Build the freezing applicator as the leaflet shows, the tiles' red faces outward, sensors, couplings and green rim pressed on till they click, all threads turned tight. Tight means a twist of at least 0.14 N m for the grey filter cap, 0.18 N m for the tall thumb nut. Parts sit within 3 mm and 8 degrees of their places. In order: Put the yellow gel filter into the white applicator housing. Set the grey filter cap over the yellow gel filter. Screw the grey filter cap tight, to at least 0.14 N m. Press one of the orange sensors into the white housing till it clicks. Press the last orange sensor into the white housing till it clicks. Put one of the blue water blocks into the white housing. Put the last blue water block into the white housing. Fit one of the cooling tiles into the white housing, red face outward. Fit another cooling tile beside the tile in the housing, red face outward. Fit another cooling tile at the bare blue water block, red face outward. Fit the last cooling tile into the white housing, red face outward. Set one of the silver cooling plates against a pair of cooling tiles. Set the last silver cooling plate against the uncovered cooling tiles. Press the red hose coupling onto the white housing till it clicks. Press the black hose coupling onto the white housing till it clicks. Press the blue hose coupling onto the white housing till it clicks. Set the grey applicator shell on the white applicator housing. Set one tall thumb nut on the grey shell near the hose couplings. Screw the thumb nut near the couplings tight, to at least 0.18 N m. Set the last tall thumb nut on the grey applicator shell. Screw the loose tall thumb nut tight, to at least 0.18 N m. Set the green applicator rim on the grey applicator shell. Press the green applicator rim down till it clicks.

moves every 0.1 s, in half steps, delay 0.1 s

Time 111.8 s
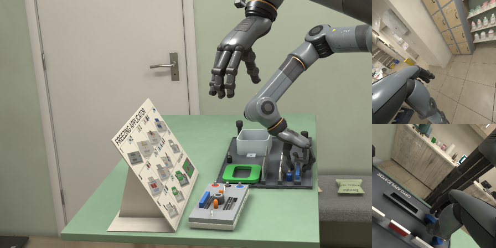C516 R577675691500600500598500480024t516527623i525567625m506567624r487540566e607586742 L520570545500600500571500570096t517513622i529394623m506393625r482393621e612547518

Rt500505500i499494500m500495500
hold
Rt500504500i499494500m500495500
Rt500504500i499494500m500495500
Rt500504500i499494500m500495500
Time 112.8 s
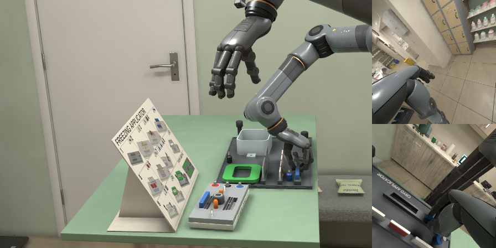C516 R577675691500600500598500480008t517533623i524558625m506558624r487540565e607586742 L520570545500600500571500570096t517513622i529394623m506393625r482393621e612547518

Ri499491497m500493497r500500497
Rr500500497
Rr500500497
Rr500500497
R500498500
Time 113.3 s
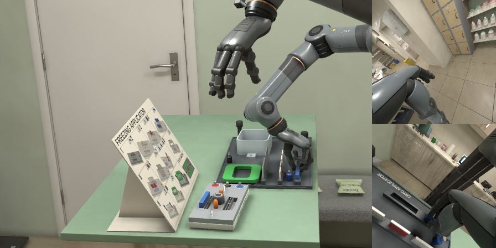C516 R577675691500600500598500480007t517534623i524558625m506558624r487540560e607586742 L520570545500600500571500570096t517513622i529394623m506393625r482393621e612547518

R500490500r500501498
R500480500
R500474500
R499472498500498500500r500501499
R491458489500486500500
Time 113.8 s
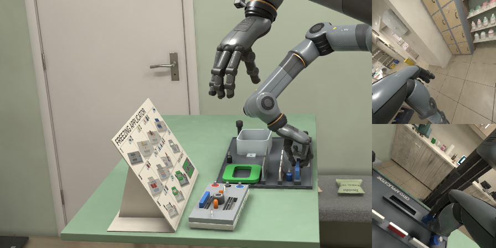C516 R577670691500600500598500480007t517534623i524557625m506558624r487541558e608584742 L520570545500600500571500570096t517513622i529394623m506393625r482393621e612547518

R480444478500470500500
R466450464500450500500
R459470452500436500500
R455486447502430499500
R452492446502428499500
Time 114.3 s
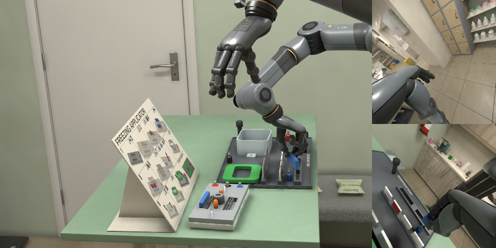C516 R570660683499600500598501521007t517534623i524557625m506558624r487542557e599581735 L520570545500600500571500570096t517513622i529394623m506393625r482393621e612547518

R453496448500428500500
R455500449500428500500e451482427
R455500449501428502500e453470422
R453498448501428502500e464474428
R453498448501428502500
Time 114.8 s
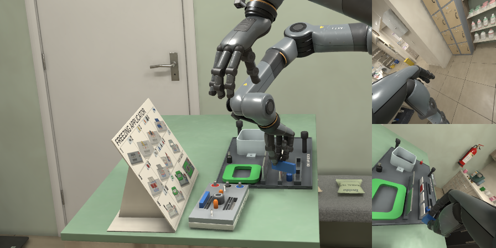C516 R557659669500600500563500578007t517534623i524557625m506558624r487542557e585579715 L520570545500600500571500570096t517513622i529394623m506393625r482393621e612547518

R455500449501430502500
R455502449498430501500
R454500450498428501500
R454498450499428503500
R455500449501428502500
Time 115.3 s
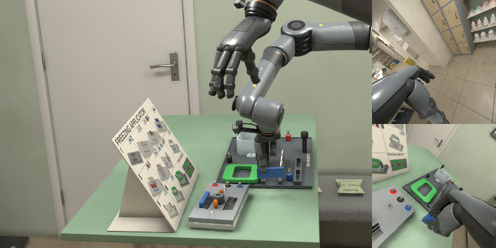C516 R544659655500600500501500600007t517534623i524557625m506558624r487542557e579575700 L520570545500600500571500570096t517513622i529394623m506393625r482393621e612547518

R455500447500428500500
R453500448498430501500
R454500450498428501500
R454500452499428503500
R455502449498428501500
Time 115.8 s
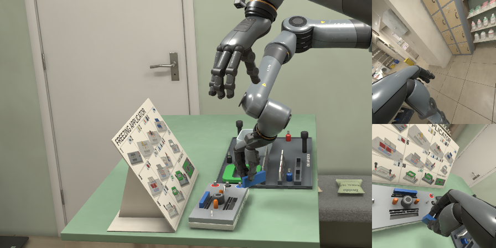C516 R531659641500600501439499579007t517534623i524557625m506558624r487542557e578571692 L520570545500600500571500570096t517513622i529394623m506393625r482393621e612547518

R456506451498432501500
R460510456498440501500
R466516464496448502500
R477524475496464502500
R486528486498478501500
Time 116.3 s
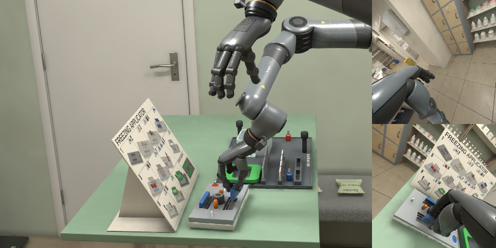C516 R521662629499600501406499534007t517534623i524557625m506558624r487542557e578571691 L520570545500600500571500570096t517513622i529394623m506393625r482393621e612547518

R495520493
R499508498
R502502499498500501500
hold
R501500502
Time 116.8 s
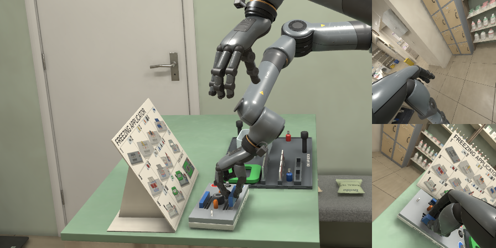C516 R520666628499600500404499528007t517534623i524557625m506558624r487542557e577573690 L520570545500600500571500570096t517513622i529394623m506393625r482393621e612547518

hold
hold
R500500500502500499500
R500502500506500498500
R498504501507500497500
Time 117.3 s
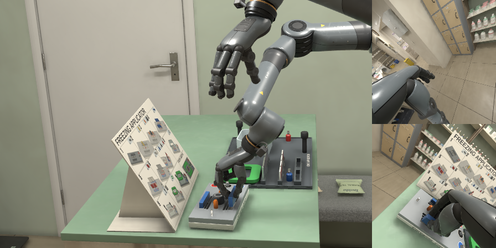C516 R520666628500600501404499528007t517534623i524557625m506558624r487542557e577573690 L520570545500600500571500570096t517513622i529394623m506393625r482393621e612547518

R498504501507500497500
R498502501506500498500
R500504500506498498500
R499506503
R496508502
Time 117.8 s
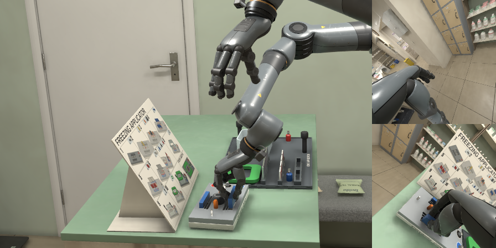C516 R519667628502600507404500527007t517534623i524557625m506558624r487542557e577574687 L520570545500600500571500570096t517513622i529394623m506393625r482393621e612547518

R497506497
R498504494
R499502498496500502500
R503502501493500503500
R504502505491500504500
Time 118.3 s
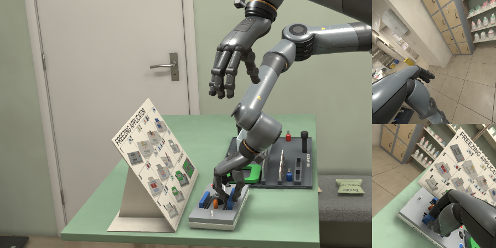C516 R519669628502600506404500527007t517534623i524557625m506558624r487542557e577575687 L520570545500600500571500570096t517513622i529394623m506393625r482393621e612547518

R502504506493500503500
hold
R502502499498500501500
hold
hold
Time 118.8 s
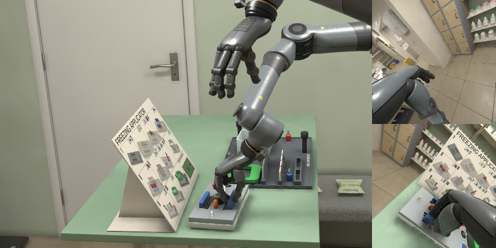C516 R519669628499600501404499527007t517534623i524557625m506558624r487542557e577575689 L520570545500600500571500570096t517513622i529394623m506393625r482393621e612547518

R501502502
R501504502
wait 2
R499502503t500508498i500495499m500497499
R499500503t500499500i500499500m500499500
Ri500501500m500501500
R501498502t500499500i500502500m500502500
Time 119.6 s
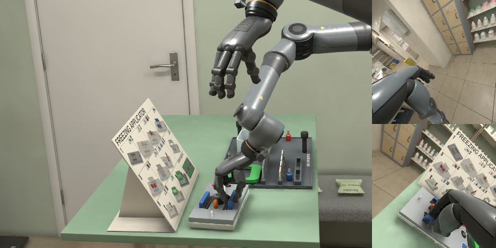C516 R519669628499600501404499527008t516533624i524558625m506558625r487542557e577575689 L520570545500600500571500570096t517513622i529394623m506393625r482393621e612547518

R501486502t500499500i500503500m500503500
R500472504499504498500t500498500i500503500m500504500
R509466516500516500500i500505500m500504500r500499503
R519470531500530500500t500499500i500503499r500499505
R529478549500546500500r500498506
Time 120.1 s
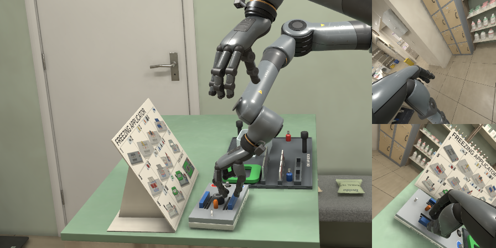C516 R520665630500600501405499532016t516530624i525562625m506562624r487542558e578572691 L520570545500600500571500570096t517513622i529394623m506393625r482393621e612547518

R535488564500560500500r500499506
R540496570500568500500
R540500572501570497500
R538500573501570497500r500500501
R540500572502570499500
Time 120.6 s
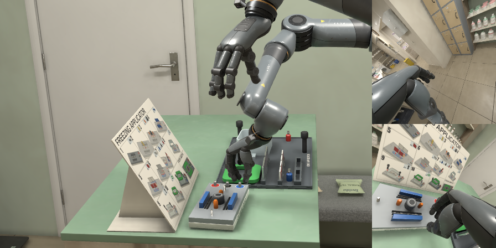C516 R529661646500600500435500576017t516530624i525563624m506563624r487540566e578570697 L520570545500600500571500570096t517513622i529394623m506393625r482393621e612547518

R540500572502570499500
R542502571502568499500
R540502570500568500500
R540502572500570500500
R541500574501570497500
